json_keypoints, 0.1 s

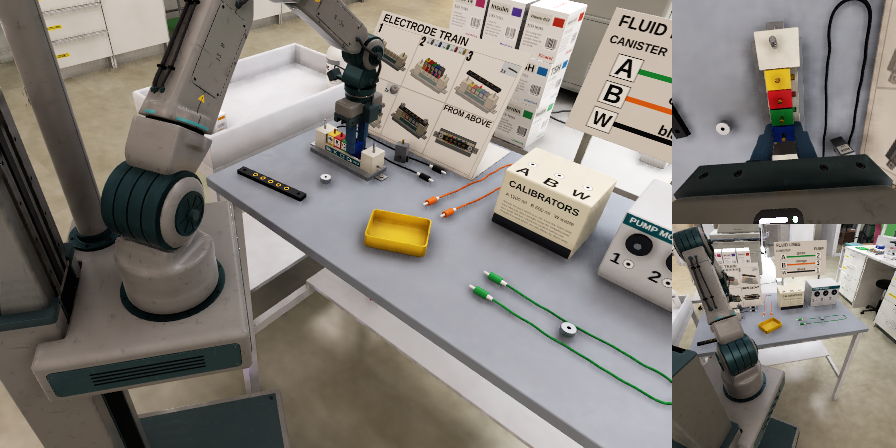R 470 368 53, 0 0 -100, 84 54 0, 27. Base. Camera 162 -617 637, 20 75 -62, 97 -23 4
{"arm": {"points": [470.2, 368.0, 173.2, 450.3, 355.2, 53.2, 489.6, 380.6, 53.1]}, "base": [0.0, 0.0, 0.000]}

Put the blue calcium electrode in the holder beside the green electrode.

{"arm": {"points": [470.1, 368.2, 170.5, 461.6, 362.7, 50.5, 478.4, 373.5, 50.5]}, "base": [0.2, 0.0, 0.000]}
